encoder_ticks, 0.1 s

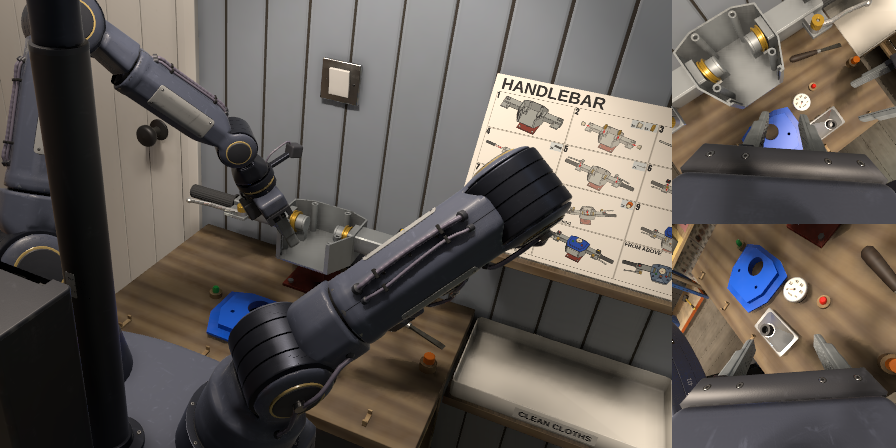R joints 41 34 27 117 3 32 -65, 400 -185 115, 8 58 -81, 71 -60 -36, 84. L joints -24 30 3 111 -31 23 9, 468 -3 217, 36 -30 -88, -65 -76 0, 43. Torso joints 560. Base. Camera -473 -458 850, 81 31 -50, 40 -91 9
2511,2434,2353,3379,2081,2417,1303,84,1774,2389,2083,3311,1700,2315,2150,43,560,0,0,2048

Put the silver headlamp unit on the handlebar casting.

2563,2482,2395,3387,2014,2406,1141,84,1774,2390,2083,3311,1700,2315,2150,43,560,0,0,2048
